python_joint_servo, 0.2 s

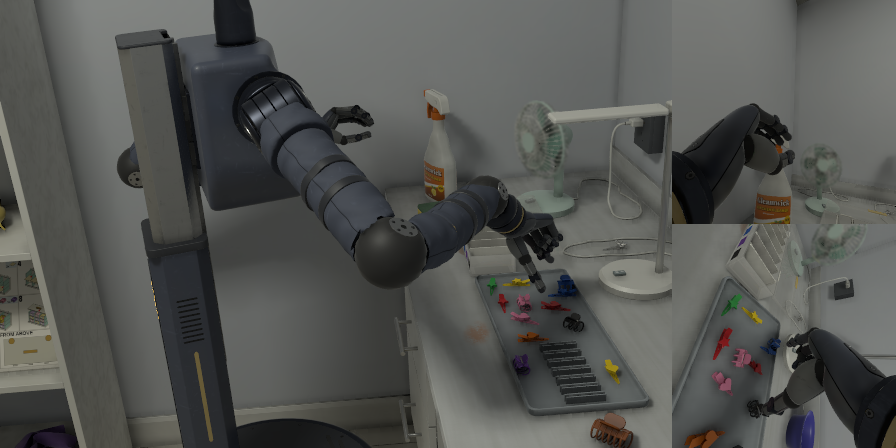R joints 25 69 -45 121 38 -45 -7, 502 -294 82, 40 -31 -86, 61 80 0, 70, tips 15 -11 123, 15 105 124, 6 44 75, -10 40 66, -21 39 60. L joints -50 20 8 137 24 27 27, 354 242 231, 89 -43 -13, -32 -40 -86, 15, tips 15 -32 124, 21 -62 125, 4 -62 125, -13 -62 121, -28 -64 109. Torso joints 659. Base. Camera -164 -1438 753, 23 89 -39, 96 -28 -8
right.servo_j([0.432, 1.202, -0.782, 2.108, 0.664, -0.779, -0.116])
right.gripper.move(0.070)
right.move_thumb(0.015, -0.011, 0.123)
right.move_index(0.015, 0.105, 0.124)
right.move_middle(0.006, 0.044, 0.075)
right.move_ring(-0.010, 0.040, 0.066)
right.move_little(-0.021, 0.039, 0.060)
left.servo_j([-0.872, 0.345, 0.138, 2.396, 0.427, 0.473, 0.468])
left.gripper.move(0.015)
left.move_thumb(0.015, -0.032, 0.124)
left.move_index(0.021, -0.062, 0.125)
left.move_middle(0.004, -0.062, 0.125)
left.move_ring(-0.013, -0.062, 0.121)
left.move_little(-0.028, -0.064, 0.109)
torso.move(0.659)
base.move(0.000, 0.000, 0.000)

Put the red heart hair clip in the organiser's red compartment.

right.servo_j([0.405, 1.161, -0.791, 2.077, 0.601, -0.769, -0.096])
right.gripper.move(0.049)
right.move_thumb(0.015, 0.006, 0.124)
right.move_index(0.015, 0.093, 0.125)
right.move_ring(-0.010, 0.041, 0.066)
left.servo_j([-0.873, 0.345, 0.138, 2.396, 0.427, 0.474, 0.468])
